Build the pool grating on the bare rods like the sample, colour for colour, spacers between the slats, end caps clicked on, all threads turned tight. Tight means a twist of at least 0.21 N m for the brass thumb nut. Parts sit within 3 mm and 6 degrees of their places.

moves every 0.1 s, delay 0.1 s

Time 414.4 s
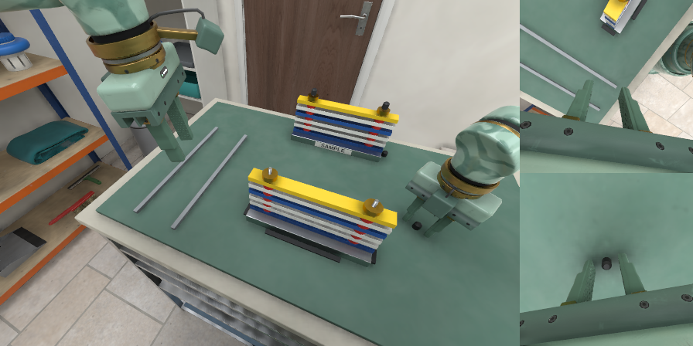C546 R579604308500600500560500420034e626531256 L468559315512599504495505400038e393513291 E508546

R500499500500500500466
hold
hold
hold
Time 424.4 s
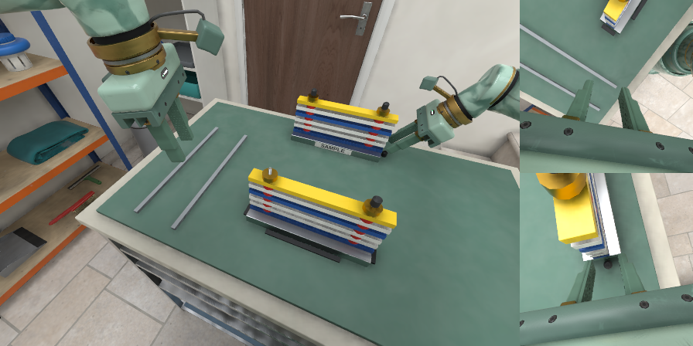C546 R583598363447582523540500592034e607543279 L468559315512599504495505400038e393513291 E508546

R499513500
R500508500
R500504499
R500501499
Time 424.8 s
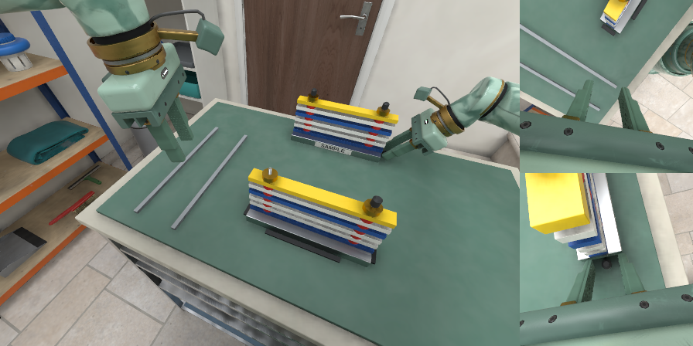C546 R582604363447582523540500592034e606547279 L468559315512599504495505400038e393513291 E508546

hold
R500499500500500499466
hold
hold
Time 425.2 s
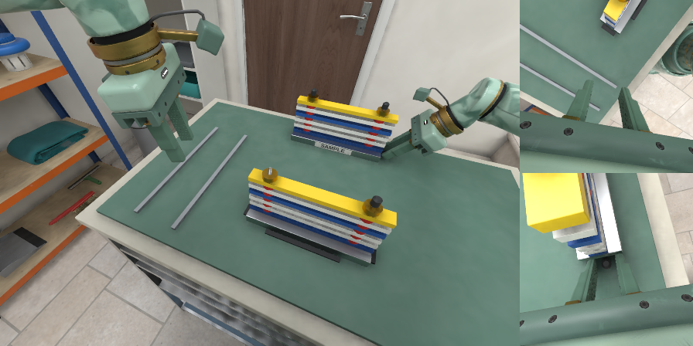C546 R582604363448582523540500592014e606547279 L468559315512599504495505400038e393513291 E508546

hold
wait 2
R503494498
R505487495
R508475489
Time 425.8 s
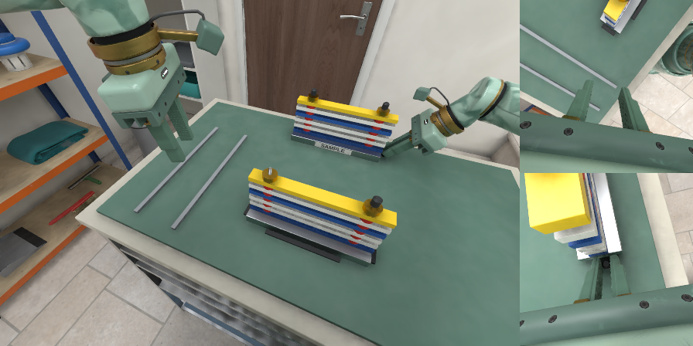C546 R583602363448582523540500592013e608545278 L468559315512599504495505400038e393513291 E508546

R509464484500500501500
R506454487
R501451491
R487455489
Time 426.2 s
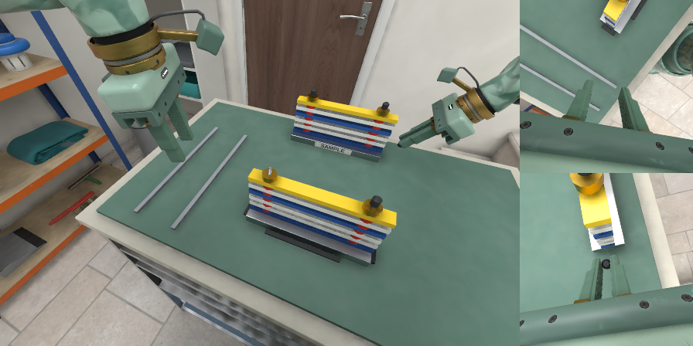C546 R586588359447582523540500592013e613539273 L468559315512599504495505400038e393513292 E508546

R473463483
R463476477e511484485
R456488474e510491486
R452493473e508495488
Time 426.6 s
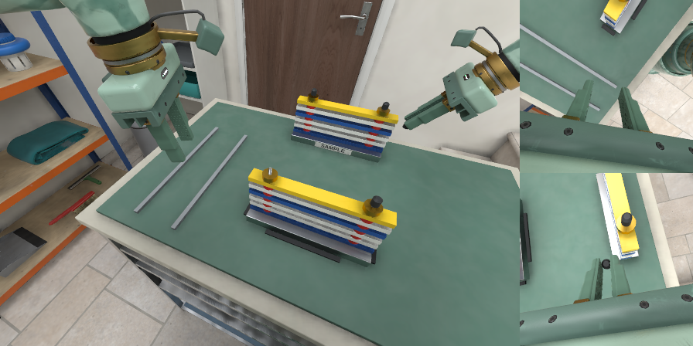C546 R576572352448582523540500592013e618530268 L468559315512599504495505400038e393513292 E508546

R452494473
R453493472
R453493472
R453493473
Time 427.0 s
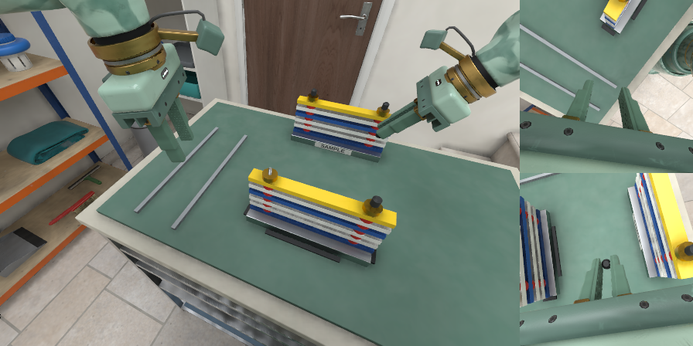C546 R556569340448582523540500592013e620528264 L468560315512599504495505400038e393513292 E508546

R453494473
R453493473
R453493473
R453493472
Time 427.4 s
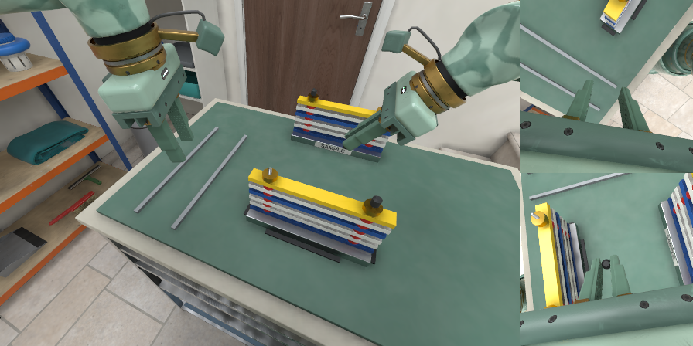C546 R533566327448582523540500592013e616524268 L468560315512599504495505400038e393513292 E508546

R454493473e482486515
R458494475500500501500e481486514
R465496479
R476499485
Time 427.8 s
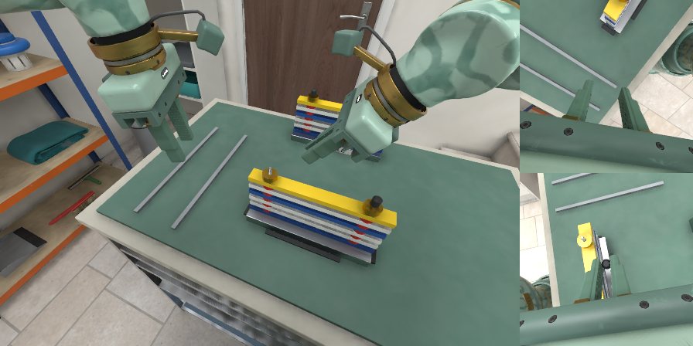C546 R516564317448582523540500592013e610519272 L468559315512599504495505400038e393513292 E508546

R487503492
hold
R499501499
hold
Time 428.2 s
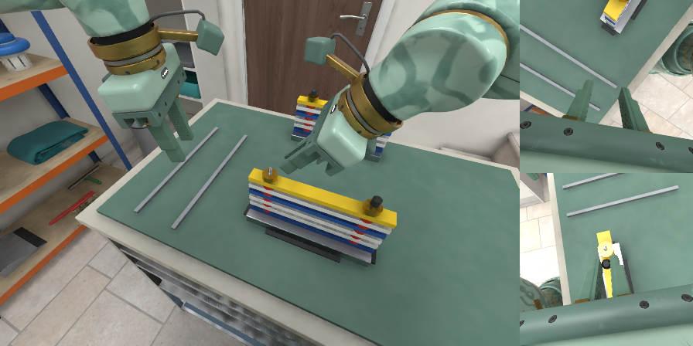C546 R509564313447582523540500592013e606518275 L468559315512599504495505400038e393513291 E508546

hold
hold
R495500502
R490500504
R488500505
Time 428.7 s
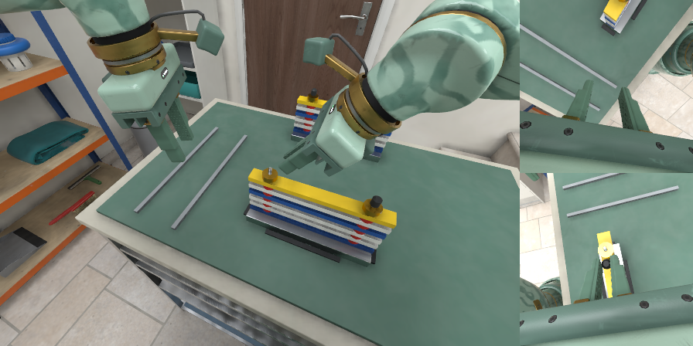C546 R508565313447582523540500592013e605518276 L468559315512599504495505400038e393513292 E508546

R488501504
R490501503
R493502503
R497503501
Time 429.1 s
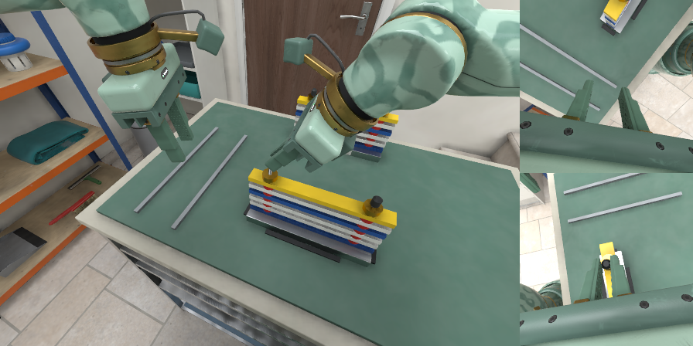C546 R503565315447582523540500592013e600518279 L468559315512599504495505400038e393513291 E508546

R500503500
R501503499
R500504499
R500505499
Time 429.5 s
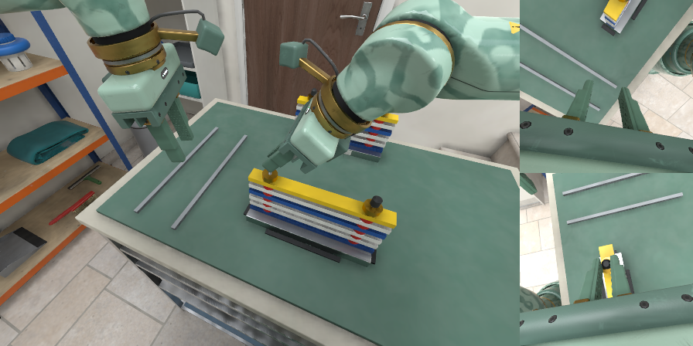C546 R502567315447582523540500592013e600519280 L468559315512599504495505400038e393513292 E508546

R500504499
R500502500
hold
hold
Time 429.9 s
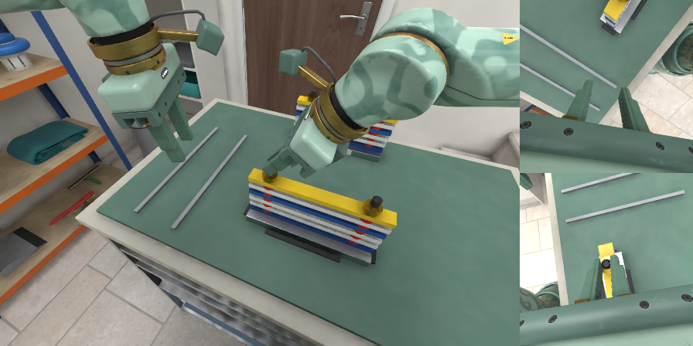C546 R502568315447582523540500592013e600519280 L468559315512599504495505400038e393513291 E508546

R500503499
R500506499
R500508499
R500511499
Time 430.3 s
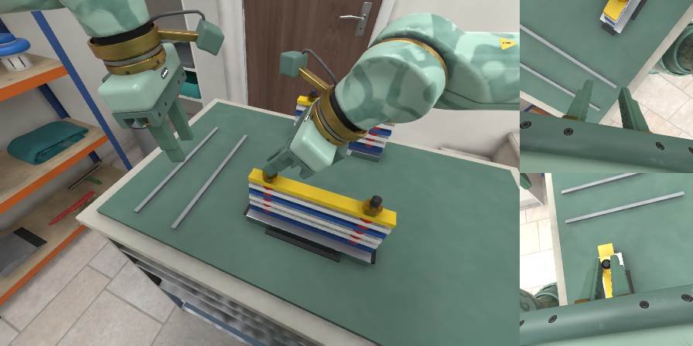C546 R502569316447581524540499592013e600520281 L468559315512599504495505400038e393513292 E508546

R500512499 L500500500
R500511499
hold
hold
